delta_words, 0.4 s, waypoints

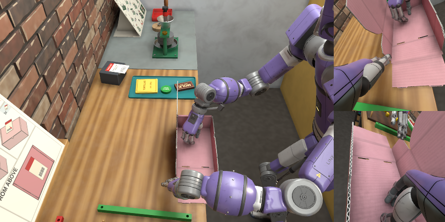R 112 952 829, 9 99 11, -63 14 -76, 21, tips 15 28 124, 21 64 125, 4 65 125, -12 66 122. L 49 916 500, 11 97 -20, 43 -23 -87, 29, tips 56 -104 75, 27 -143 97, 4 -153 103, -18 -145 97. Base. Camera 1752, -1 69 73, 100 1 0

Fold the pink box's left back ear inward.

R right 1 down 8 away 2 tipaway 0 open 2t499500501i501503500r500500500 L left 10 down 1 away 3 tipaway 0 close 1i500500500m500500500r500500500 B500500500
